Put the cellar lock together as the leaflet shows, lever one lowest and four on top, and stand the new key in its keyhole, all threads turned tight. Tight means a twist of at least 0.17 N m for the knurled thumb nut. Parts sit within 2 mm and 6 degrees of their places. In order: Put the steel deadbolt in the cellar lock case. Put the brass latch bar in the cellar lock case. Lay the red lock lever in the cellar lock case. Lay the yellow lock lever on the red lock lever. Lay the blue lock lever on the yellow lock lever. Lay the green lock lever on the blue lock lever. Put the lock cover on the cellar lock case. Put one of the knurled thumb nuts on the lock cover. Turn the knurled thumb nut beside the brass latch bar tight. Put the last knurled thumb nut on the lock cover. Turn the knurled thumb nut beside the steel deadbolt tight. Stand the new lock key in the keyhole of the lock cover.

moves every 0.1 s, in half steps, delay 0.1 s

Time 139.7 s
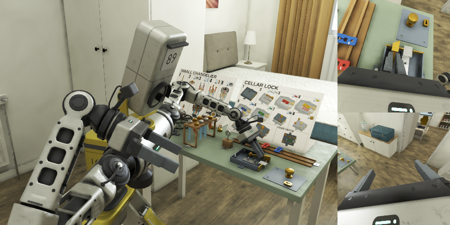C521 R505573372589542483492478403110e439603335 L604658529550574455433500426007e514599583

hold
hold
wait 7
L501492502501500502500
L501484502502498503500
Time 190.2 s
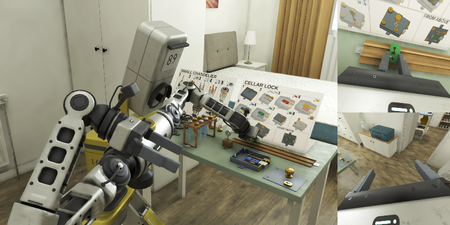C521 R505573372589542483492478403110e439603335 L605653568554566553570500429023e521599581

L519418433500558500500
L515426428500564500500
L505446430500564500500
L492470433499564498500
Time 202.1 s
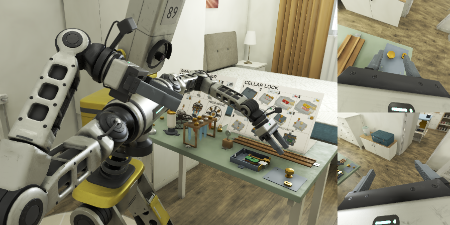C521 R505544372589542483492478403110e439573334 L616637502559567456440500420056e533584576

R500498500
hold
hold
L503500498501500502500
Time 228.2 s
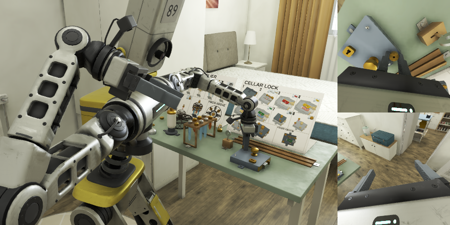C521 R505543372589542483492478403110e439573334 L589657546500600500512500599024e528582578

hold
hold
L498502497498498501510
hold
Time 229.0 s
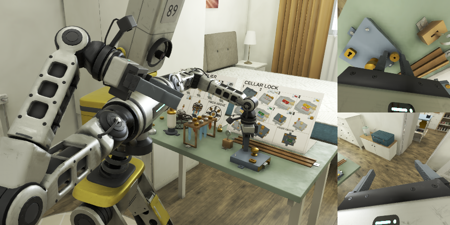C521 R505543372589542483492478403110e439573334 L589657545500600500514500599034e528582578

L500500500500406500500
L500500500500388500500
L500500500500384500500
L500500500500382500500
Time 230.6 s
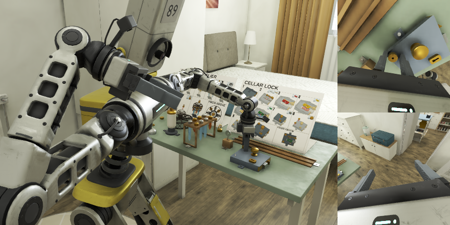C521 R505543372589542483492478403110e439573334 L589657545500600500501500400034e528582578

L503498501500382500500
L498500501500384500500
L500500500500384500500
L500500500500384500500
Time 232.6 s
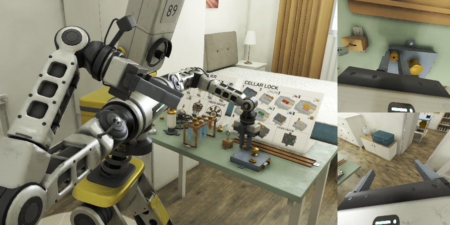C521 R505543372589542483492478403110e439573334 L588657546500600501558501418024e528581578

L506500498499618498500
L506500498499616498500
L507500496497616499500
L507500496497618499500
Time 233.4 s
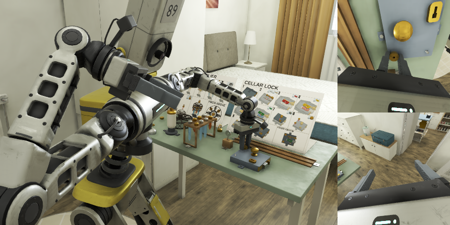C521 R505543372589542483492478403110e439573334 L588657546500600501407500462024e528581578

L503500493497616499500
L502500492497618499500
L502500492498618501500
L500500493498618501500
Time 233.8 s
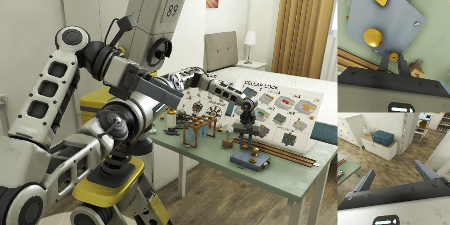C521 R505543372589542483492478403110e439573334 L589657546500600501413500549024e528581578

L500500493498618501500
L500500493498618501500
L498500494498608501510
L499500496499566503500
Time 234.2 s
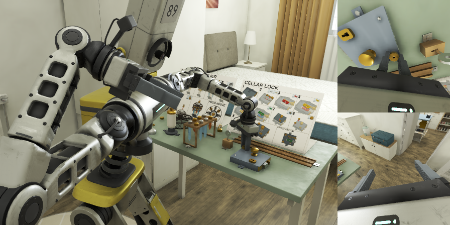C521 R505543372589542483492478403110e439573334 L589658546501600500484500599024e528581578

L500500500501514502500
L500500500500454500500
L500500500500406500500
L500500500500386500500
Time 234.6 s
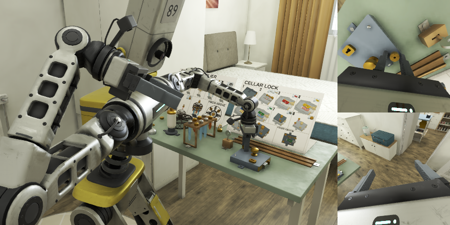C521 R505543372589542483492478403110e439573334 L589658545500600500497500600034e528582578

L500502500500384500500
L500500500500384500500
L500500500500382500500
L498500501500382500500
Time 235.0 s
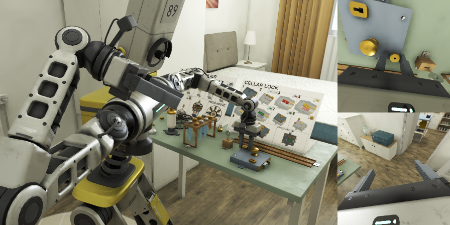C521 R505543372589542483492478403110e439573334 L589658545500600500421500562034e528582578

L500500500500384500500
L500500500499384498500
L500500500499382498500
L500500500500382500500
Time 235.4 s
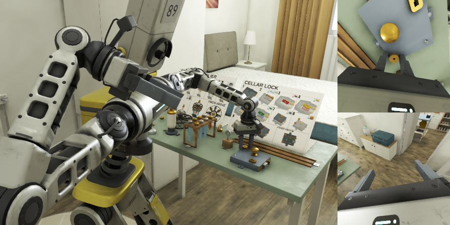C521 R505543372589542483492478403110e439573334 L589658546500600500406500466034e528581578

L500500500500384500500
L500500500500384500500
L500500500500384500500
L500500500500382500500
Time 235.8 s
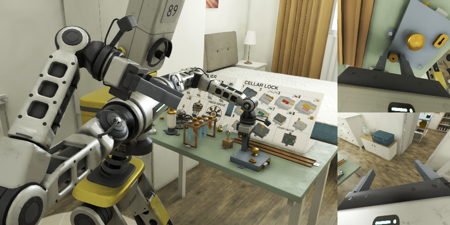C521 R505543372589542483492478403110e439573334 L589657545500600500457500410034e528581578

L500500500500382500500
L500500500500384500500
L500500500500384500500
L500500500500382500500
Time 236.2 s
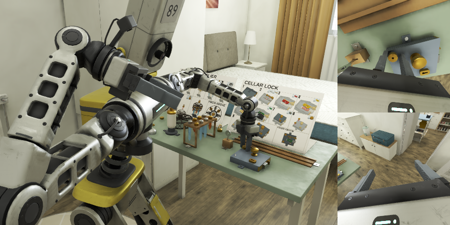C521 R505543372589542483492478403110e439573334 L589658545500600500544500410034e528582578

L500500500500382500500
L500500500500384500500
L500500500500384500500
L500500500500384500500
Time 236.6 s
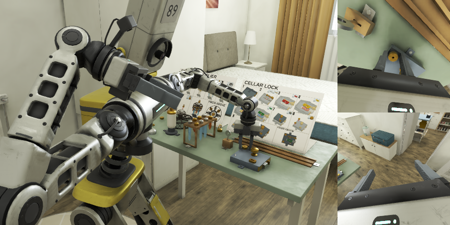C521 R505543372589542483492478403110e439573334 L589658545500600500598500479034e528582578

L500500500500392500480
L500500500498432501500
L500500500500476500500
hold
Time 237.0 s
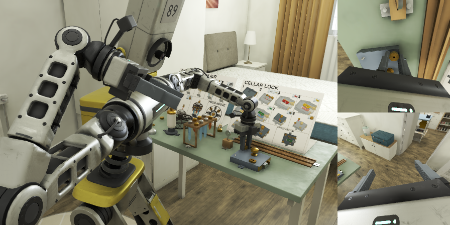C521 R505543372589542483492478403110e439573334 L589658545500600500587500550024e528582578

hold
hold
L500500500500550500500
L500500500500600500500
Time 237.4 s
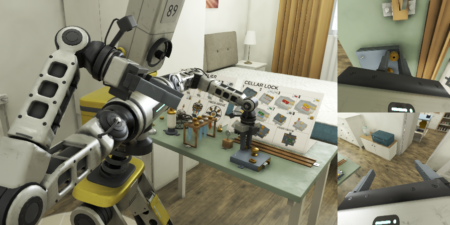C521 R505543372589542483492478403110e439573334 L589658545500600500589500546024e528582578

L500500500500616500500
L503500501500616500500
L503500501500616500500
L503500501500618500500
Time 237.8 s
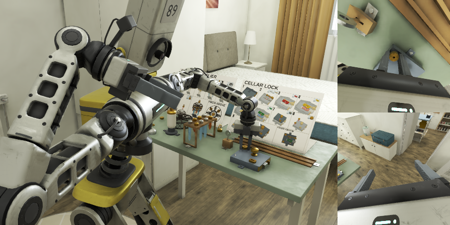C521 R505543372589542483492478403110e439573334 L588658545500600500592500461024e528582578

L504500499500618500500
L504500499500616500500
L506500498499616498500
L506500498499618498500
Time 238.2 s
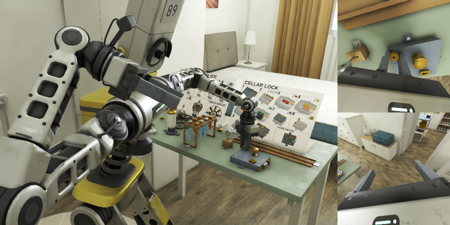C521 R505543372589542483492478403110e439573334 L588658546499600501528501404024e528582578

L508500497499618498500
L507500496499618498500
L507502496497618499500
L506502494497616499500
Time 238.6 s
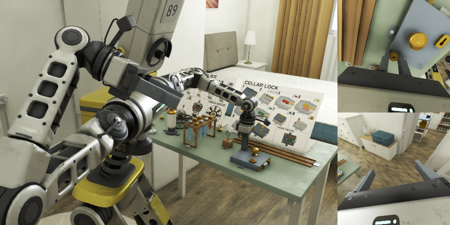C521 R505543372589542483492478403110e439573334 L588658546499600501442501419024e528582578

L506502494497616499500
L505502492497618499500
L505502492497618499500
L505502492496618501500
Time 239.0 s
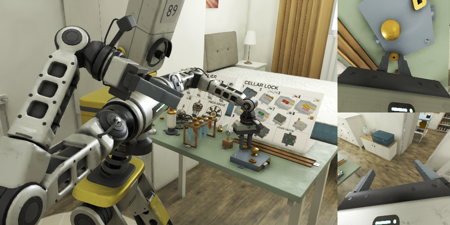C521 R505543372589542483492478403110e439573334 L589658546500600501400500495024e528582578

L502502492496618501500
L502502492497616499500
L500502493498616501500
L500502493498618501500
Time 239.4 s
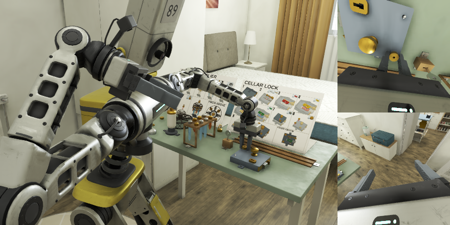C521 R505543372589542483492478403110e439573334 L589658546500600501433500574024e528582578

L500502493498618501500
L498502494498610501510
L499502496498568501509
L499500498
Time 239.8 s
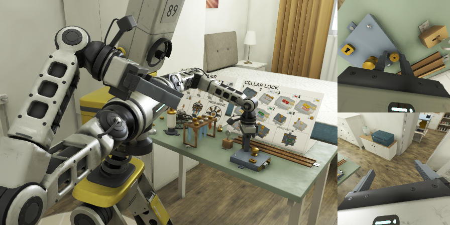C521 R505543372589542483492478403110e439573334 L589658545500600500510500600034e528582578

L500500500500504500500
L500500500500492500500
L500500500500450500500
L500500500500406500500
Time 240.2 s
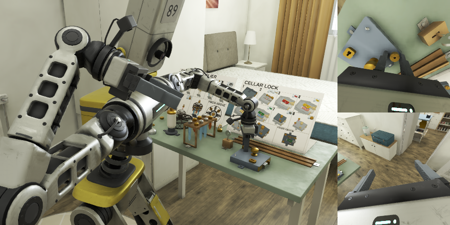C521 R505543372589542483492478403110e439573334 L589658545500600500506500600033e528582578

L500500500500386500500
L500500500500382500500
L500500500500382500500
L500500500500384500500
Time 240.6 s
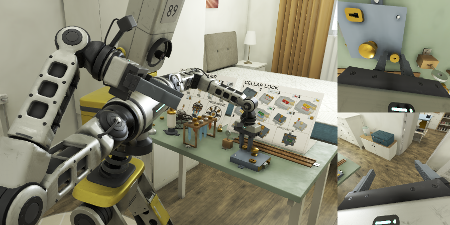C521 R505543372589542483492478403110e439573334 L589658545500600500428500570033e528582578

L500500500500384500500
L500500500500382500500
L500500500500382500500
L500500500500384500500
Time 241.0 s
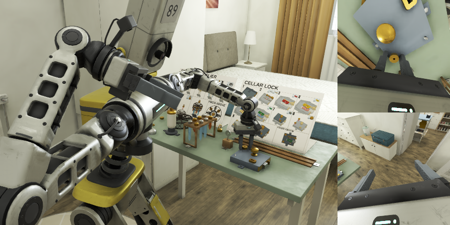C521 R505543372589542483492478403110e439573334 L589658545500600500401500487033e528582578

L500500500500384500500
L500500500500384500500
L500500500500384500500
L500500500500382500500
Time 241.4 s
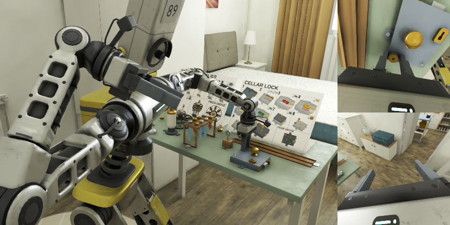C521 R505543372589542483492478403110e439573334 L589658545500600500447500415033e528582578

L500500500500382500500
L500500500500384500500
L500500500500384500500
L500500500500382500500
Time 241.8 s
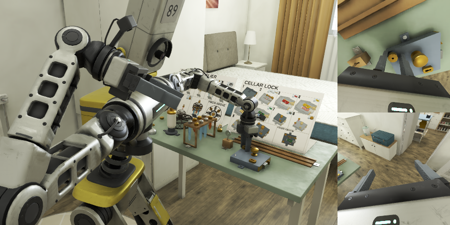C521 R505543372589542483492478403110e439573334 L589658545500600500534500406033e528582578

L500500500500382500500
L500500500501384502500
L500500500501384502500
L500500500500382500500
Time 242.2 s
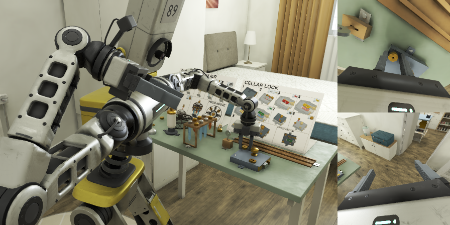C521 R505543372589542483492478403110e439573334 L589658545500600500595500468033e528583578

L500500500500382500500e503490501
L500500500500392500480
L500500500500434500500
L498502501500478500500
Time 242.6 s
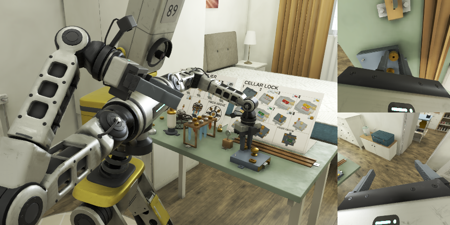C521 R505543372589542483492478403110e439573334 L589658545500600500588500547024e528581578

L500500500500496500500
L500500500500508500500
L500502500500550500500
L500502500500594500500
